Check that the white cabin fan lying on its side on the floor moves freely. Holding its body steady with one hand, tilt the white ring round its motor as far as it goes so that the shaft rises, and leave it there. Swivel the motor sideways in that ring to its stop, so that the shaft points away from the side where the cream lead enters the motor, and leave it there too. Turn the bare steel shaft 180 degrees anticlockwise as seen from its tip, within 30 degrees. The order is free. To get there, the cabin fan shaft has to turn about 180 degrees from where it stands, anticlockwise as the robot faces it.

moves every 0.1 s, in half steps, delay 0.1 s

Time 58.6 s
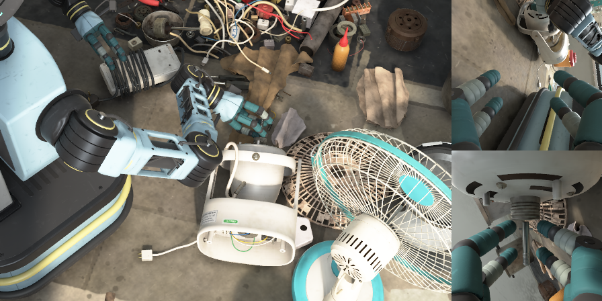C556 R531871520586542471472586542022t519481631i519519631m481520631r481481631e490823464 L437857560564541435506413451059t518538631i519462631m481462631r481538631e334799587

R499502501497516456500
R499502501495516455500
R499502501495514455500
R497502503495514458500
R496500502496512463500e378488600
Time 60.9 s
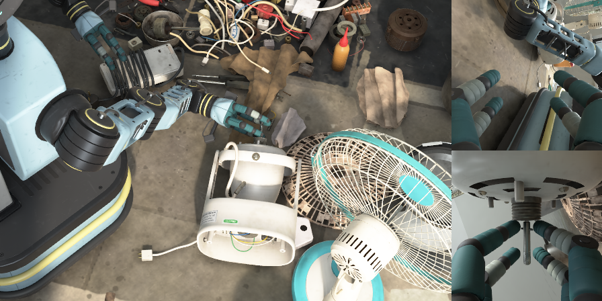C556 R531871520589496455523590538011t519487631i519514631m481514631r481485631e459822493 L437857560564541435506413451059t518538631i519462631m481462631r481538631e334799587

Rt500505500i500495500m500495500r500504500
Rt499500500i500500499m500494500r500504500
Rm500495500r500504501
Ri500500499m500495499r500504500e511502494
Rm500497500r500505500
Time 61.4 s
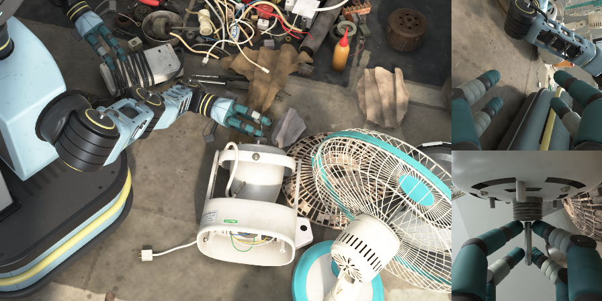C556 R531871520589496454524589538009t518488631i519514631m481507631r481491631e459822493 L437857560564541435506413451059t518538631i519462631m481462631r481538631e334799587

Rt500501499m500498499r500502499
Rt501506498i500492497m500491496r500508496
Rt501508497i500488495m500488494r500511494
Rt500506498i500491496m500490495r500508496
R500498503500500503500t500506497i500489495m500488494r500511495e532508480
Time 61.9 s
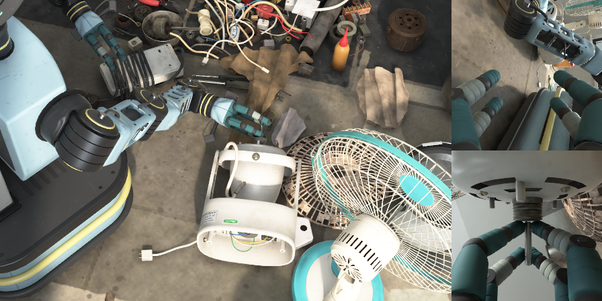C556 R531871520589496454524589538004t519491630i519512630m481505631r481494630e460823492 L437857560564541435506413451059t518538631i519462631m481462631r481538631e334799587

R502498504500498511500t500507497i500487495m500486493r500513494e570516450
R500498506501494520500
R500496503502492527500t500509496i500487494m500484492r500514493
R501494501504490528500t500511495i500486493m500483490r500516491
R501494501504490528500t499512494i500484492m500481489r500518490
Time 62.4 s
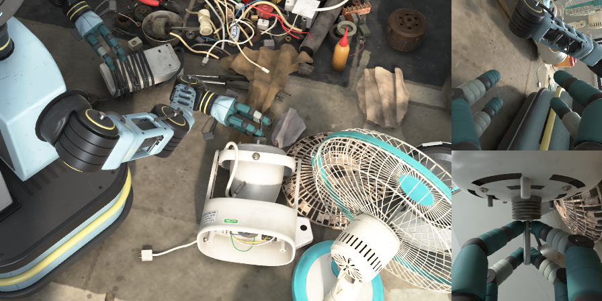C556 R531871521590506456513591539003t519491630i519510630m481505631r481494630e472825483 L437857560564541435506413451059t518538631i519462631m481462631r481538631e334799587

R501494501504490528500i500483492
R501494501504490528500
R501494501504490528500t500511495i501483491
R501494501504490528500
R501494501503490530500
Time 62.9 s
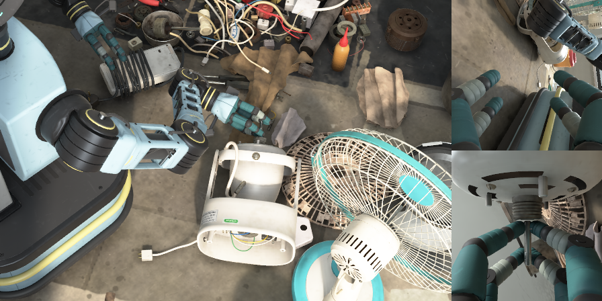C556 R531871521589527464490591541002t519492630i519510630m481504630r481494630e484825471 L437857560564541435506413451059t518538631i519462631m481462631r481538631e334799587

R500494500503488530500
R500494500504488528500
R500494500502488527500
R501496501502488527500
R501496501502488527500i501481490
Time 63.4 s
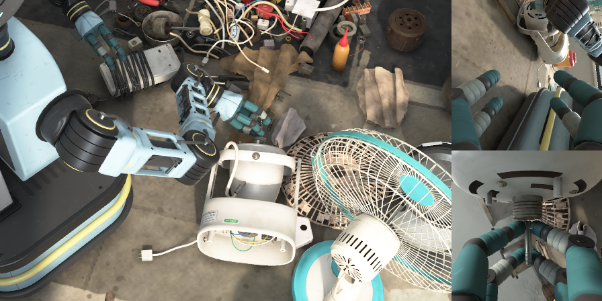C556 R531871521585545471468586541002t519492629i519511630m481504630r481494630e490823464 L437857560564541435506413451059t518538631i519462631m481462631r481538631e334799587

R501494501504488528500
R500494500504488528500
R500494500504488528500i501481490
R500494500504488528500i501481490e522482474
R500494500504488528500i501481491
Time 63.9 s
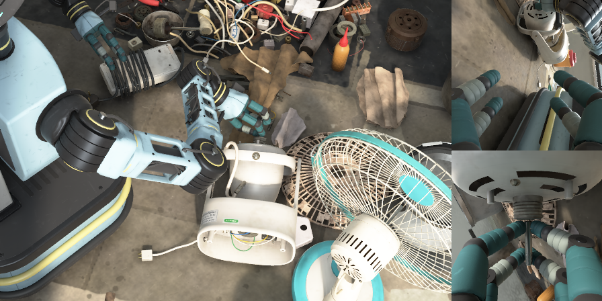C556 R531871521576561480449576539002t519492629i519511630m481505630r481494630e494821457 L437857560564541435506413451059t518538631i519462631m481462631r481538631e334799587

R500494500504488528500i501481490
R500494500502488527500i502481490
Ri502481490
Ri502481490
Ri502481490
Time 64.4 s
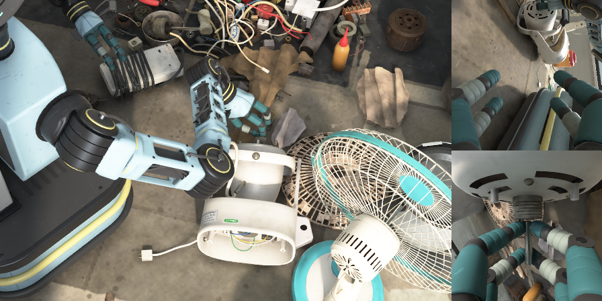C556 R531871521567573486435567536002t519492629i519511630m481505630r481494630e497818453 L437857560564541435506413451059t518538631i519462631m481462631r481538631e334799587

Ri502481490
Ri502481490
Rt499509496i502483491m500483490r500516491
Rt500504498i501492496m500492496r500508496
Rt500499500i500501500m500501500r500499500
Rt500497500i500502500m500502500r500497500
Rt500495500i500504500m500504500r500495500
Rt500492501i500506500m500511500r500491501
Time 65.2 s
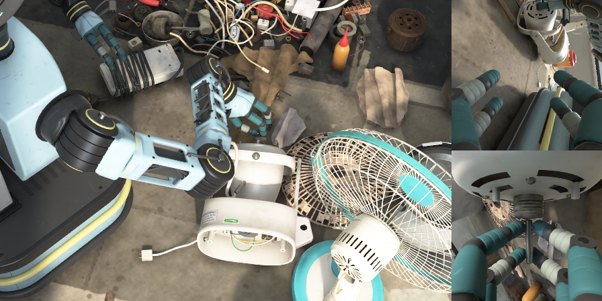C556 R531871521567573486435567537009t519489629i519515631m481508631r481491630e497818453 L437857560564541435506413451059t518538631i519462631m481462631r481538631e334799587

Ri500507500m500512500
Ri500503500m500508500r500494500
Rt500498501i500499500
Ri500498500r500498500
hold
hold
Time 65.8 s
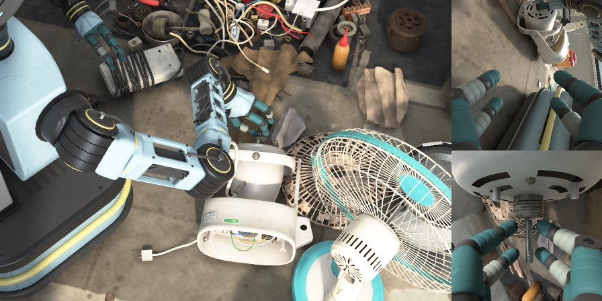C556 R531871521567573486435567536020t519482631i519518631m481518631r481483631e497818453 L437857560564541435506413451059t518538631i519462631m481462631r481538631e334799587

R485482502t500491500i500508500m500508500r500491500
R466464504497498500500t500479500i500520500m500520500r500479500
R449450502491490498500t500469500i500531500m500531500r500469500
R442448495484482496500t500465500i500537500m500537500r500463500
R443452488477474495500t500471499i500530500m500530500r500471500
R446458482473470497500i500520499m500520499r500480499
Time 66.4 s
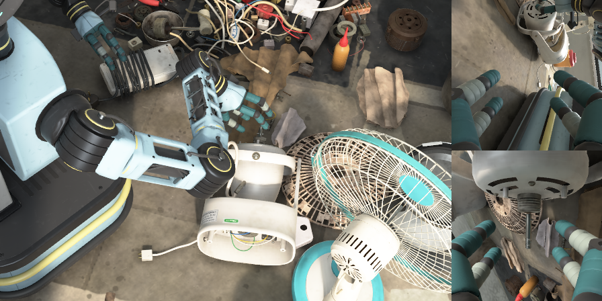C556 R524864521568572486434568531079t519451632i519546632m481546632r481454632e497818454 L437857560564541435506413451059t518538631i519462631m481462631r481538631e334799587

R448462479472468495500
R447464481472468495500e511482500
R446464482470468494500e527450514
R446464482470468494500e541414530
R447464478470468494500e544390541
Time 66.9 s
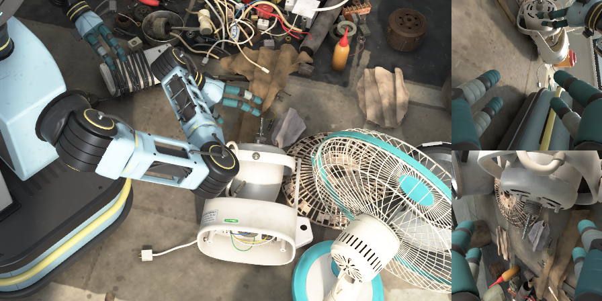C556 R512855518574567490433574500112t519434631i519566631m481566631r481434631e502810454 L437857560564541435506413451059t518538631i519462631m481462631r481538631e334799587

R449464475469468496500e536388544
R452466472469470496500e524398544
R456470471467470497500e514410540
R463478466469470496500e508428529
R470486464469468496500e504444520
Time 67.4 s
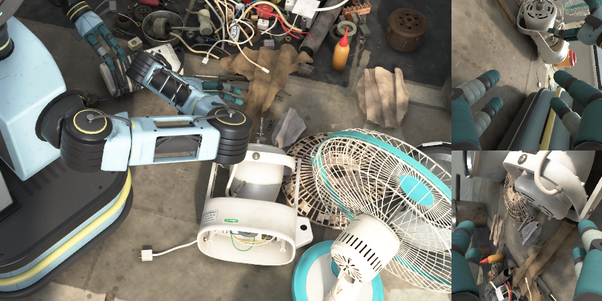C556 R503849514578562494439574472112t519434631i519566631m481566631r481434631e507793461 L437857560564541435506413451059t518538631i519462631m481462631r481538631e334799587

R477498460469468496500e502456513
R484508455469468496500e502462507
R488516451469468496500e501472501
R491520448470468494500e503480497
R492522449470468494500e503488494
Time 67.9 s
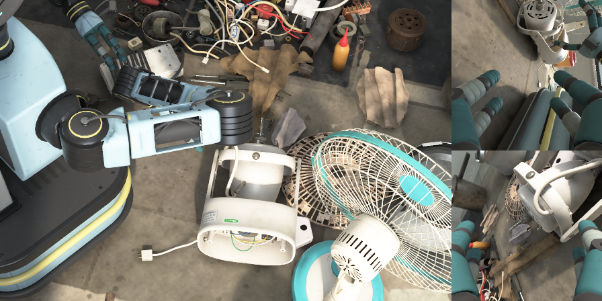C556 R498849506581558500452567444112t519434631i519566631m481566631r481434631e508784463 L437857560564541435506413451059t518538631i519462631m481462631r481538631e334799587

R494522448472468495500
R494520448472470495500
R494522448470470497500e504500484
R494522451470468494500e504506484
R498524452472468495500e502502486
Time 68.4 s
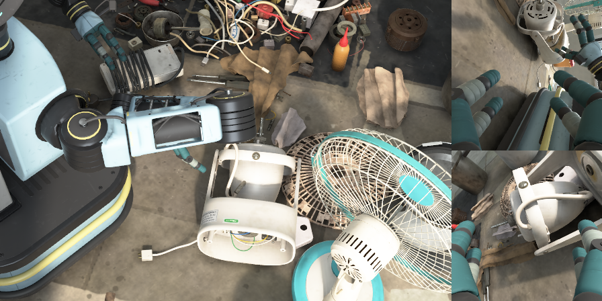C556 R497853496583556507470555422112t519434631i519566631m481566631r481434631e508782461 L437857560564541435506413451059t518538631i519462631m481462631r481538631e334799587

R515532460474472495500e504496484
R531538469479476497500e507504463
R532532480486486498500e507510460
hold
hold
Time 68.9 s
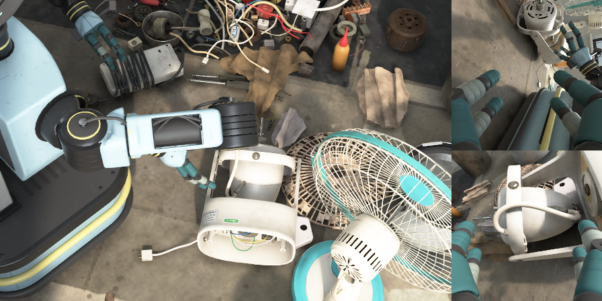C556 R500860488583555514488541410112t519434631i519566631m481566631r481434631e509782456 L437857560564541435506413451059t518538631i519462631m481462631r481538631e334799587

hold
R500500500500500500500
hold
R506502500
R518506501e503502479
R530512500e506504464
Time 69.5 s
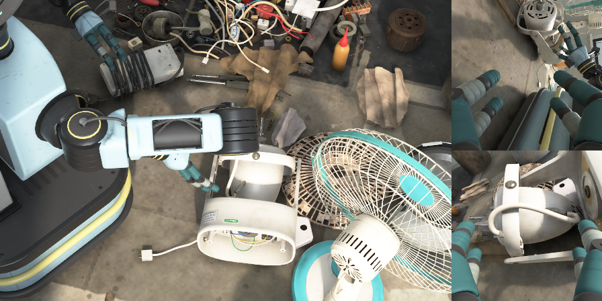C556 R502861488582555514488540409112t519434631i519566631m481566631r481434631e510783454 L437857560564541435506413451059t518538631i519462631m481462631r481538631e334799587

R535516500e506504462
R537518501e504508460
R537518501e503510459
R530516503501498501500e501510463
Re500506476
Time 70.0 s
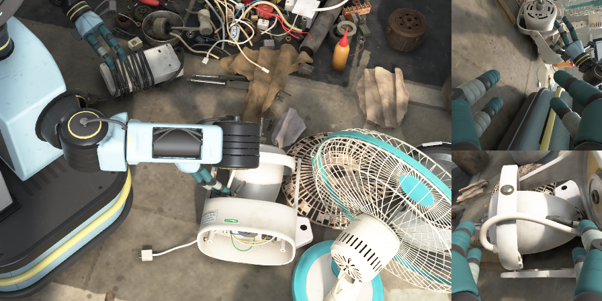C556 R509864488582555513488540409112t519434631i519566631m481566631r481434631e510784447 L437857560564541435506413451059t518538631i519462631m481462631r481538631e334799587

hold
hold
hold
R497502503t500506500i500495500m500495500r500505500e499508499
R497502506e497512500
R496502507t500505500r500505500e495520493
